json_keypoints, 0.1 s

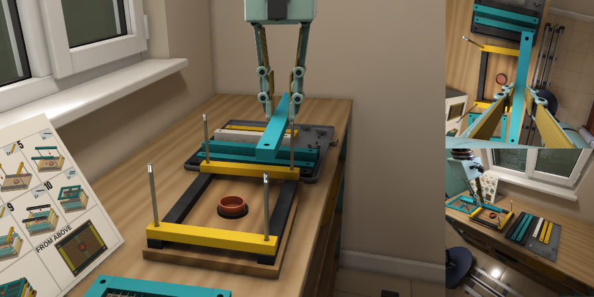R 563 -173 256, 1 -1 -100, -84 -54 0, 29. Base. Camera 31 433 492, 71 -60 -37, -66 -75 -5
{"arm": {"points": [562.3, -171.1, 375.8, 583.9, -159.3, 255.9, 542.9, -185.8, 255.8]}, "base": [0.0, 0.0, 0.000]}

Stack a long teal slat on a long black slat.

{"arm": {"points": [556.8, -168.3, 362.1, 570.0, -160.0, 242.0, 542.6, -176.6, 242.1]}}
